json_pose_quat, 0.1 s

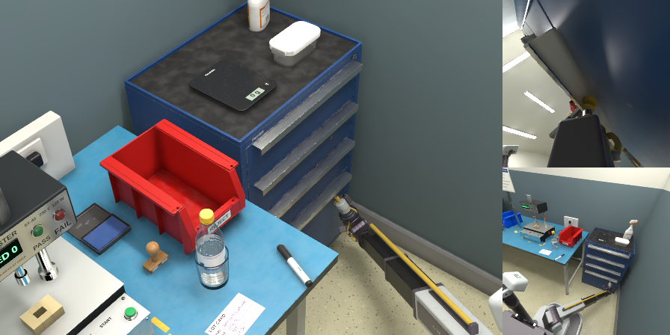R 810 -431 357, 53 19 83, 82 15 -55, 40. Camera -80 1001 2086, 48 -54 -69, -77 -64 -4
{"arm": {"position": [0.810, -0.431, 0.357], "rotation": [0.743, -0.250, 0.151, -0.601], "gripper": 0.040}}

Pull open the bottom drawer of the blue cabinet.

{"arm": {"position": [0.803, -0.430, 0.360], "rotation": [0.744, -0.246, 0.147, -0.603]}}
